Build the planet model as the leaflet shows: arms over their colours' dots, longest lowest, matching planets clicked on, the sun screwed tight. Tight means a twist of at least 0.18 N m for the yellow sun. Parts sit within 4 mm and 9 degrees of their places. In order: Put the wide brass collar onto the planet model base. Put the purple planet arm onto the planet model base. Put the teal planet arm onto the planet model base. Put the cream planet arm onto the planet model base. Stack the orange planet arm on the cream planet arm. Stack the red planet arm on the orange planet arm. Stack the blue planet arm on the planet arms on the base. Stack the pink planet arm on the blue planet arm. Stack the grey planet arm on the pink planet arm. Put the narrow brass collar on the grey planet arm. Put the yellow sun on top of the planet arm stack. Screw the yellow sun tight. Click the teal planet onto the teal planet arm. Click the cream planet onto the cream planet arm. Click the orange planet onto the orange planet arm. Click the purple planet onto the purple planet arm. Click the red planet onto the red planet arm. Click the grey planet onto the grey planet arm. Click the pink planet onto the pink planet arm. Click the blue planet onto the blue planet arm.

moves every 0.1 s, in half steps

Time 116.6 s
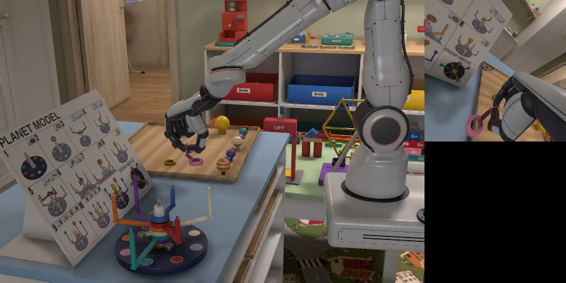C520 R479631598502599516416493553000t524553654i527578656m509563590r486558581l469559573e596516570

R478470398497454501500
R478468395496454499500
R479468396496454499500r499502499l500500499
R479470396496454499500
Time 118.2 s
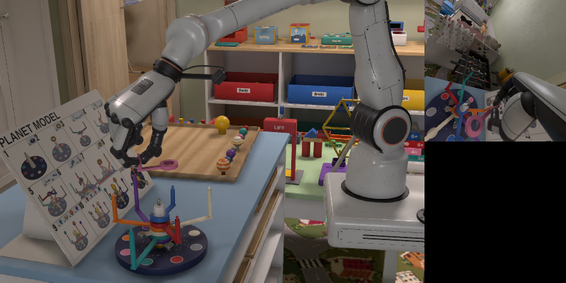C520 R458605508486599507432496427000t524553654i527578656m509564589r485561579l469559572e581519563

R481518414494462501500
R486544439496472499500
R494550474496486499500
R499540494
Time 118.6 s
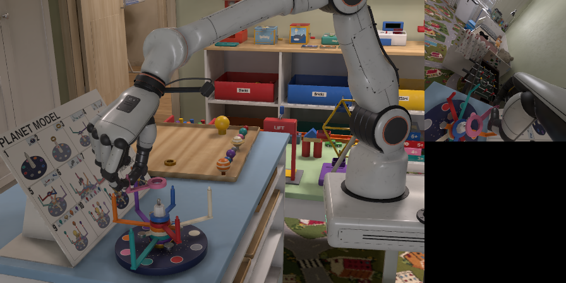C520 R455610494485599504449496414000t524553654i527578656m509564589r485561579l469559572e570523558

R501518503
hold
hold
hold
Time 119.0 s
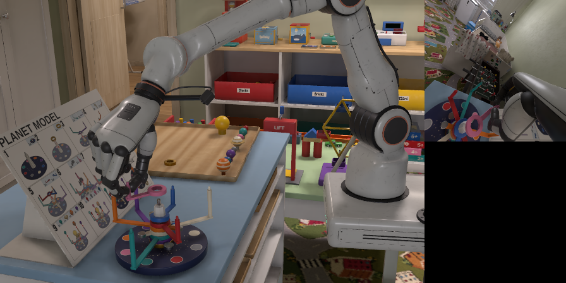C520 R455614494485599502449494414000t524553654i527578656m509564589r485561579l469559572e569523558

Rt503510496
hold
hold
R506508499499504502500
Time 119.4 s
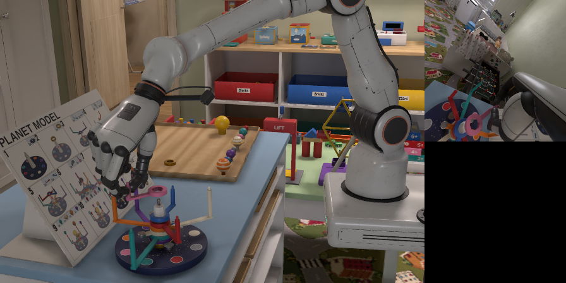C520 R454614494485599502449494414000t525553654i527578656m509564589r485561579l469559572e569523558

R507520497499506502500
R506534499499504502500
R503542502
R503538502
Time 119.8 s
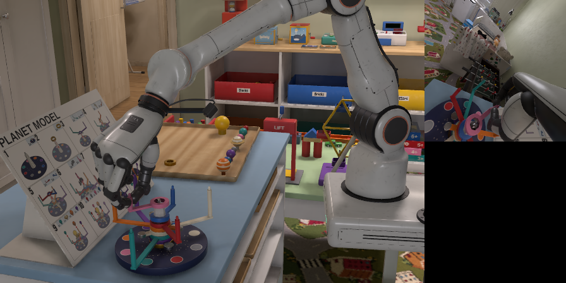C520 R455621493484599502446493416000t525553654i527578656m509564589r485561579l469559572e569524557

R502530501
R502520501
R503514502
R502508501
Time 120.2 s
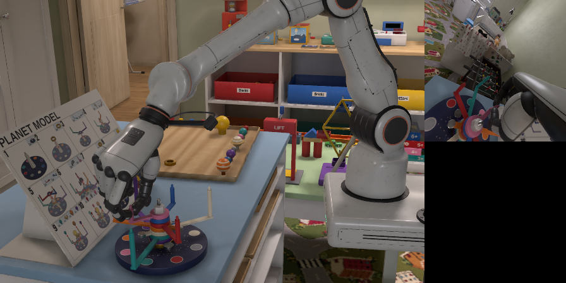C520 R455627493484599502446493416000t525553654i527578657m509564589r485561579l469559572e567525557

hold
hold
hold
hold
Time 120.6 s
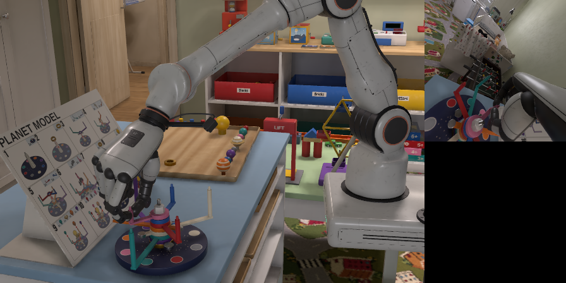C520 R455627493484599502446493416000t525553654i527578657m509564589r485561579l469559572e567525556

R503498502t501505498i501495498
Rt501500500i500499500
Rt500499500i500501500
Rt500498500i500501499
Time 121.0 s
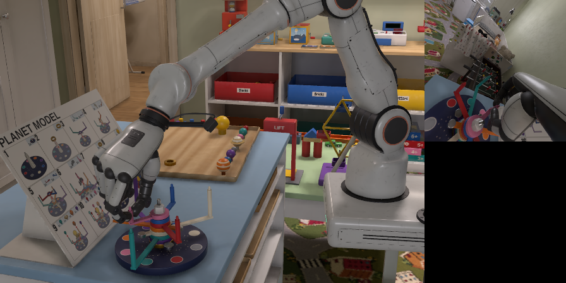C520 R455627493484599502446493416000t525552654i527579657m509564589r485561579l469559572e567525556

Rt500498500i500502499
Rt501497500i500502500
Rt500492500i498510500m500499506r500498505l501498505
Rt500494500m500499508
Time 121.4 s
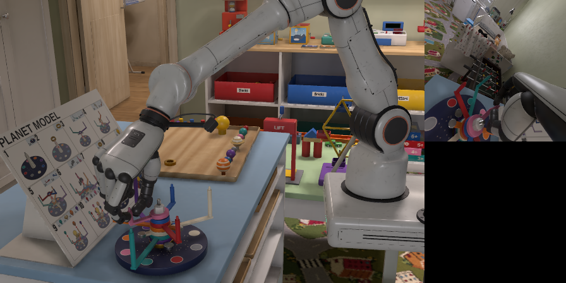C520 R455628493484599502446493416005t525548654i526584657m509564591r485561581l469559573e567525556

Rm499500508r500497509l501497508
Ri500501500m499500508r500500506l500499505
Rm500499507r500501505l500500504
Rm500499505r500500503l501500502
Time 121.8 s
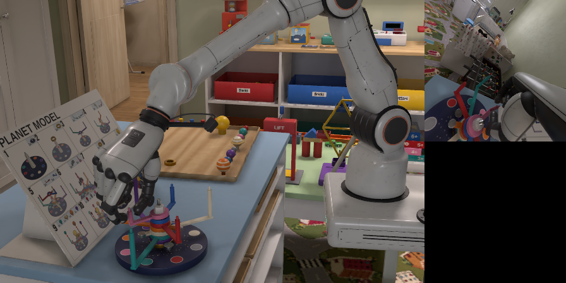C520 R455627493484599502446493416011t525544654i525590657m509562602r486559589l469556581e567525556

R502490501l501500502
R502478501m500500502r500499502l501500502
R500464510498500499500r500499502l501500502
R499454523
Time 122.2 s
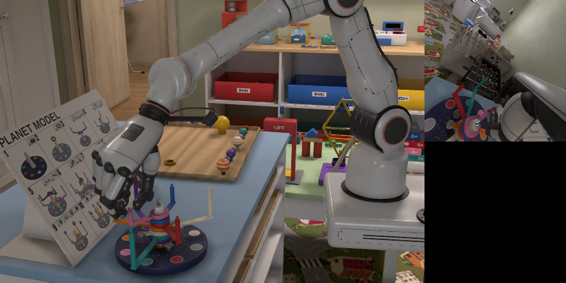C520 R455623494485599501446493416011t525544654i525590657m509562605r486558592l470556584e568524557

R494446544498502496500r500499501
R491442569496504492500
R493454592496504492500
R496472604
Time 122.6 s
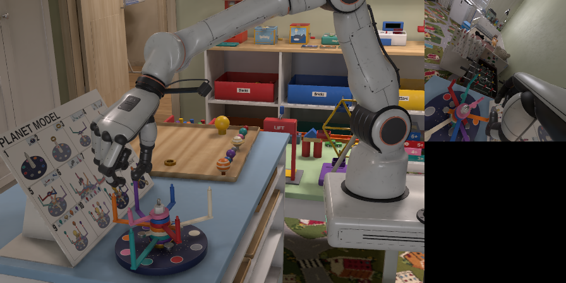C520 R454613505488599499445492417011t525544654i525590657m509562605r486557593l470556584e571522562

R498490608499500497500
R500498609501500496500
R502502610
R503502612
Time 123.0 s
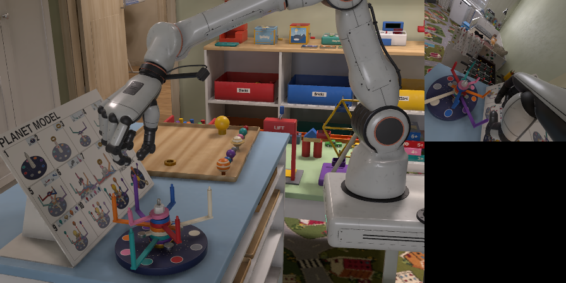C520 R453611532490599498444493417011t525544654i525590657m509562605r486557593l470556584e573521568

R503502609
R503502612
R503502609499500497500
R501502608
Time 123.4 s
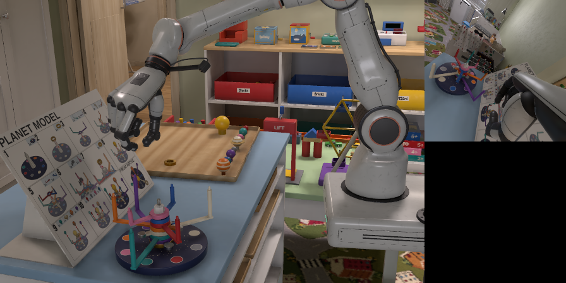C520 R454612555490599497444492417011t525544654i525590657m509562605r486557593l470556584e572521574

R502502610
R503502609
R502502613501502498500
R502504613
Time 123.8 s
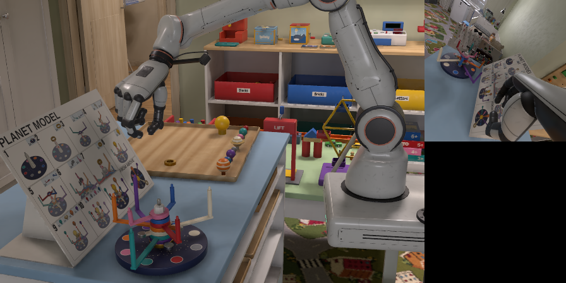C520 R454612579490599497444492418011t525544654i525590657m509562605r486557593l470556584e569523581

R502504610
R503502609502500497500
R502502610
R498504608
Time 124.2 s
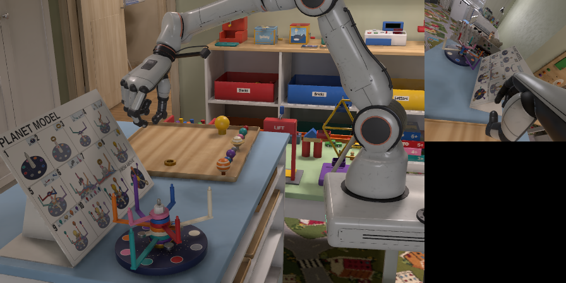C520 R454613600491600497443493418011t525544654i525590657m509562605r486557593l470556584e563528590

R486510602499502497500
R466516595
R443524575499502497500
R420530549499502497500
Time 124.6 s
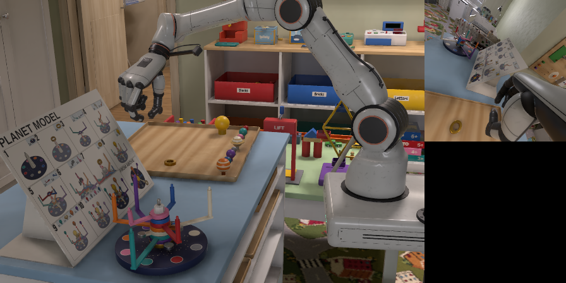C520 R449615621493600496443493418011t525544654i525590657m509562605r486557593l470556584e552539602

R413534528
R422532512501500498500
R432526504501502498500
R440532500
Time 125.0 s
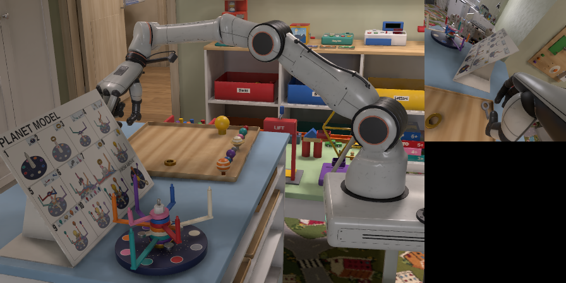C520 R432622628496600495442494419011t525544654i525590657m509562605r486557593l470556584e536560609

R452542499
R461546500501500503500
R468548500499500502500
R481552499
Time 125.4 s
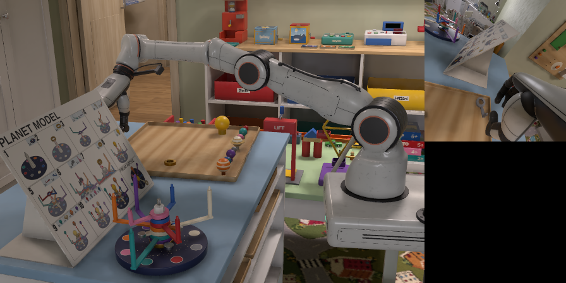C520 R421632628497600495441494419011t525544654i525590657m509562605r486557593l470556584e528580611

R494544498
R499520497
hold
hold
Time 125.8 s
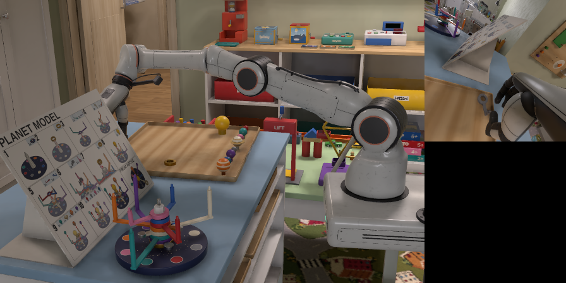C520 R420639628497600495441494419011t525544654i525590657m509562605r486557593l470556584e527581611

hold
hold
hold
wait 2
R502498497
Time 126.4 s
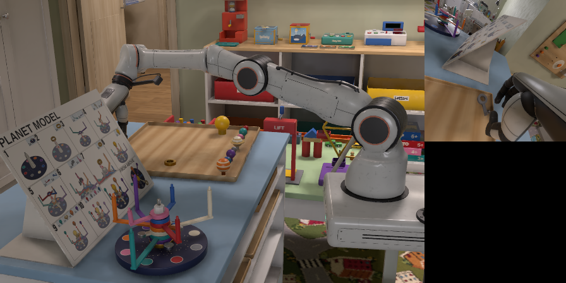C520 R420638628496600495441494419011t525544654i525590657m509562605r486557593l470556584e527581611

hold
hold
R503498499
hold
R503514499
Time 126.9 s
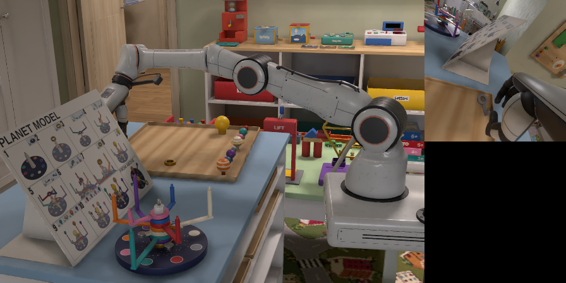C520 R420638628496600495441494419011t525544654i525590657m509562605r486557593l470556584e528581611

R504536498
R502542497
R502536497
R501522498
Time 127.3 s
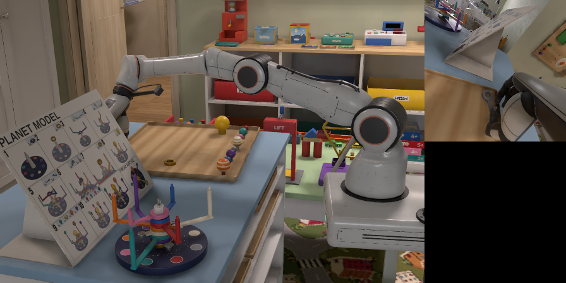C520 R420647627497600495441494419011t525544654i525590657m509562605r486557593l470556584e528580611

hold
R503498499
hold
hold
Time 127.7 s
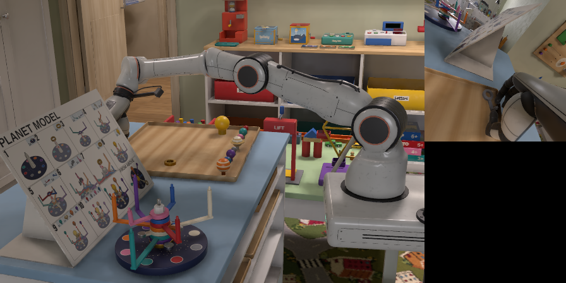C520 R420648627496600495441494419011t525544654i525590657m509562605r486557593l470556584e528580611

hold
Rt500504500i500495500
Rt500505500
Ri501495500
Rt500503501i501495500
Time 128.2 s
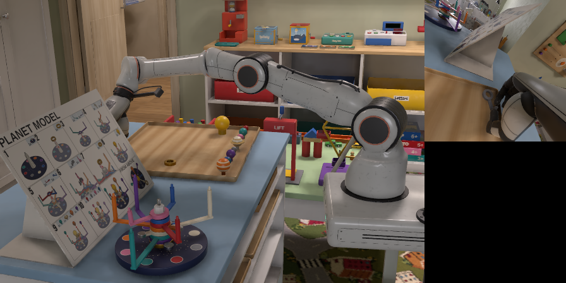C520 R420648627496600495441494419003t525548654i526585657m509562605r486557593l470556584e528580611

Rt500502500i501495500
Rt499503500i500495500
Rt499504500i500495500
Rt500504500i500495500
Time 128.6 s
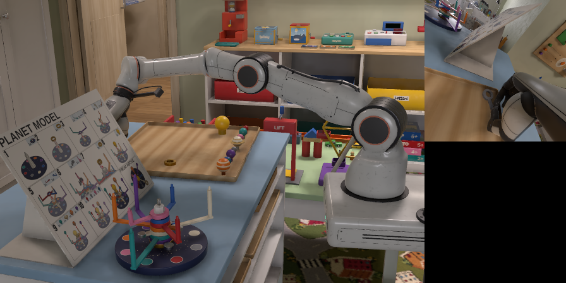C520 R420648627496600495441494419000t524552655i526579658m509562605r486557593l470556584e528580611

Rt500500499i500498499
Rt501504497i501495496m500500497r500500498l500500498
Rt502508495i502492494m500499495r500500496l500500496
Rt502510496i502491495r500500496l501501496
R503492499m500500495r500500496l501501496
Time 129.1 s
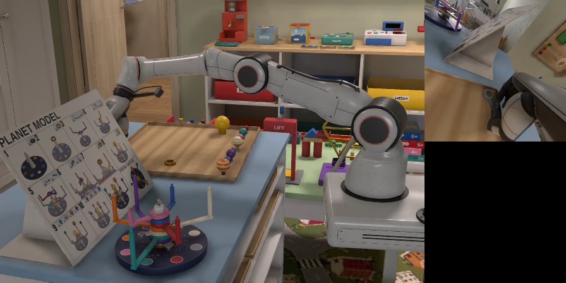C520 R420648627496600495441494419000t525552654i527577656m509561601r486557590l470556581e528580611

R503480499i501491496m500500495r500501496l501501497
R501462498t501509496m500500496r500501496l501501497
R501444498m500500496r500501496l500501497
R505436496500504500500m500500496r500501496l500501497
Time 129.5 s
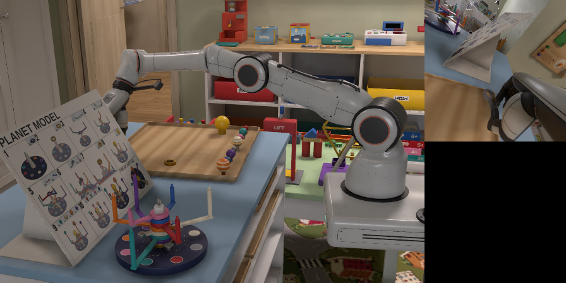C520 R420640628496600495441494419000t524553654i526577656m509561595r486558585l470558577e528579611

R516442494500510500500m500500496r500501496l500501497
R524450490500514500500m500501496r500501497l500501497
R525454488500514500500
R527452485500516500500m500502498r499502498
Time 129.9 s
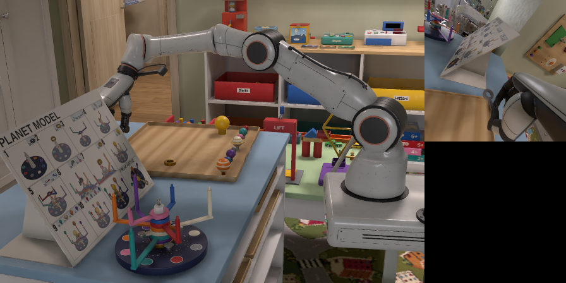C520 R424629626496600495434493425000t524553654i526577656m509562590r486559581l469559573e535561607

R536450483501522498500
R544442479500528500500
R549440475500530500500
R554438474500532500500
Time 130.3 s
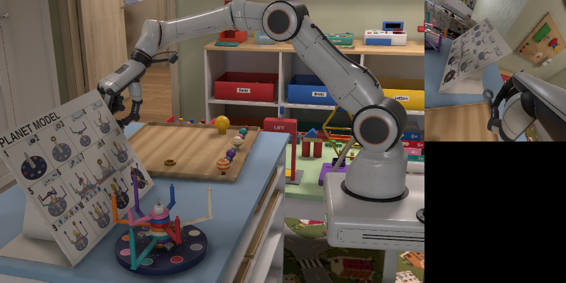C520 R433618621495600496420493440000t524553654i526577656m509564589r486560580l469559573e549541599

R557434474501534498500
R561428471501538498500
R564424467501540498500
R565426455501540498500
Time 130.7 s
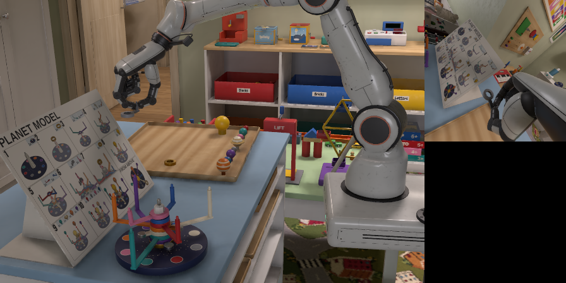C520 R446603615494600498406493466000t524553654i526577656m509564589r485560580l469559573e569524587

R560432442499540497500
R554442425499538497500
R546454412501532498500
R536468401502528497500
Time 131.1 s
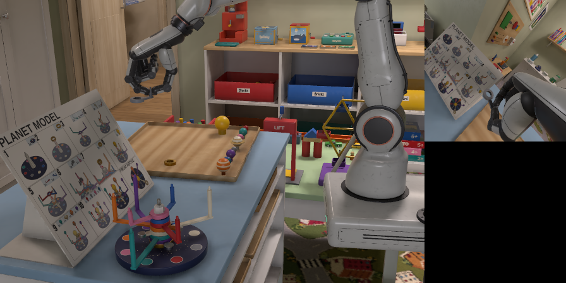C520 R457591600493600499400493494000t524553654i526577656m509564589r485560580l469559573e591517574

R529478394502524497500
R524484395501522498500
R522486394499522497500
R523486392499522497500
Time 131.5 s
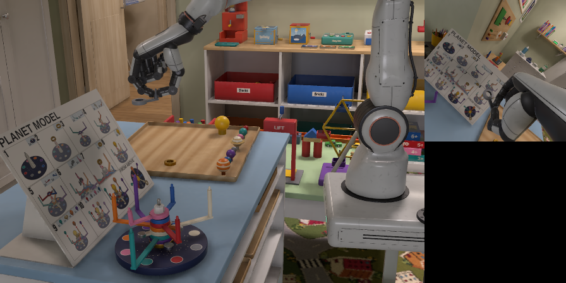C520 R463587577493600501401493513000t524553654i526577656m509564589r485560580l469559573e603516570

R522488394499522497500
R523488392498522499500
R525490393498524499500
R524498395499526497500
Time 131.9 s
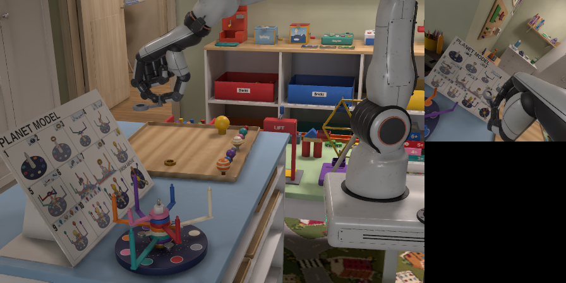C520 R468584553493600502405493530000t524553654i526577656m509564589r485560580l469559573e605516571

R523508397499528497500
R524524398499532497500
R526534399498536496500
R525546403498538496500
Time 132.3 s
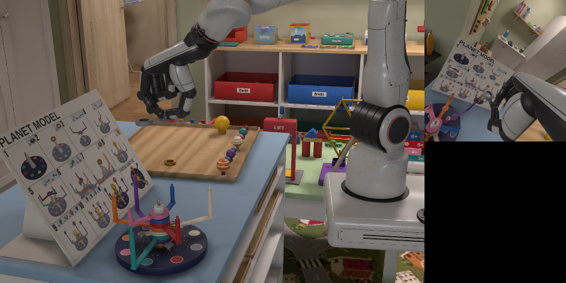C520 R472587533493600504414492550000t524553654i526577656m509564589r485560580l469559573e596516566

R524554409499540497500
R524560409499542497500
R525560411498542496500
R525564415499540494500
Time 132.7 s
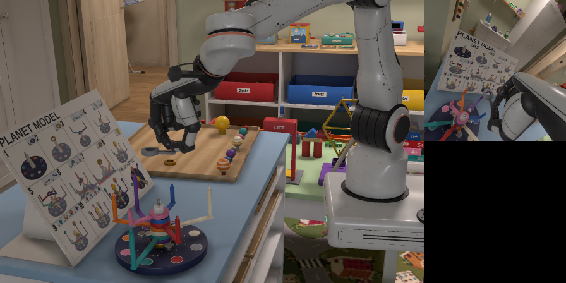C520 R478600510494600505436492577000t524553654i526577656m509564589r485560580l469559573e583520552

R522568423499536494500
R515566447498526496500
R509558477498512496500
R502538497
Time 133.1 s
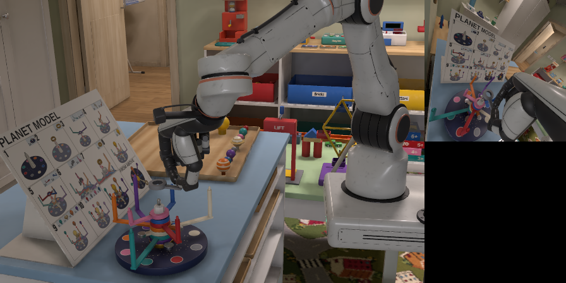C520 R481613498496600506452493587000t524553654i526577656m509564589r485560580l469559573e573527540

hold
R501500503498500499500
hold
hold
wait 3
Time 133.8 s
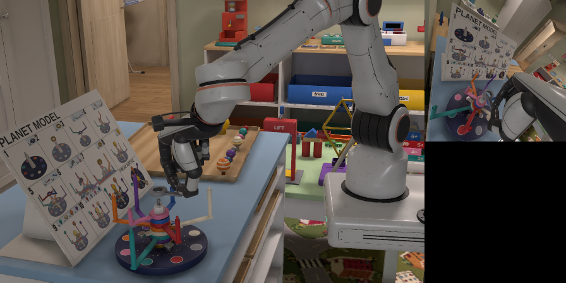C520 R481615498497600505452494588000t524553654i526577656m509564589r485560580l469559573e573527539

R501500503
hold
hold
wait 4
R503506502499498502500
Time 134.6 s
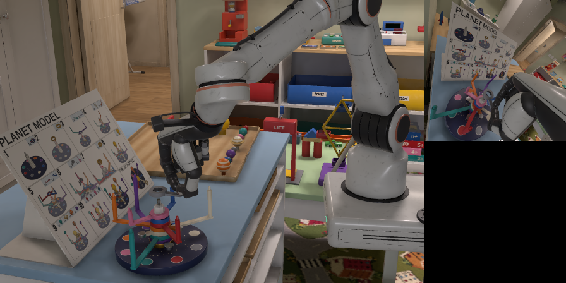C520 R481616498497600505452494587000t524553654i526577656m509564589r485560580l469559573e573527539

R504516501499496502500
R504524501499496502500
R503526499
R502526501500498500500
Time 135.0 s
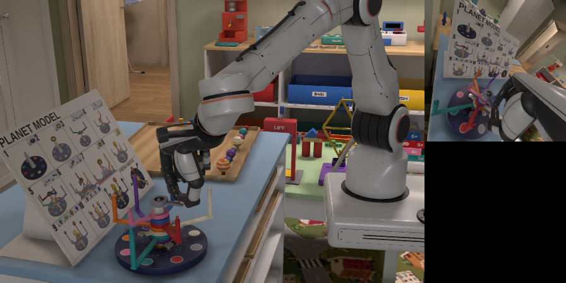C520 R481621498496600505450494586000t524553654i526577656m509564589r485560580l469559573e573527539

R502524501
R502520501
R502516501
hold
